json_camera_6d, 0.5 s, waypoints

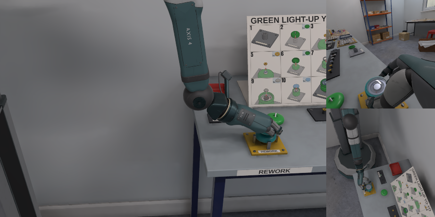R 288 51 966, 55 27 79, 70 36 -61, 33, tips 15 13 124, 15 79 125, 6 43 72. Camera 627, -2 -85 -53
{"arm": {"position": [0.288, 0.051, 0.966], "rotation": [0.452, -0.892, -0.004, 0.704, 0.359, -0.612], "gripper": 0.033, "thumb": [0.015, 0.013, 0.124], "index": [0.015, 0.079, 0.125], "middle": [0.006, 0.043, 0.072]}}

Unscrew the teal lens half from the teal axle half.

{"arm": {"position": [0.290, 0.048, 0.968], "rotation": [0.113, -0.618, 0.778, 0.993, 0.036, -0.116], "gripper": 0.018, "thumb": [0.015, 0.027, 0.123], "index": [0.016, 0.065, 0.123], "middle": [0.006, 0.043, 0.066]}}
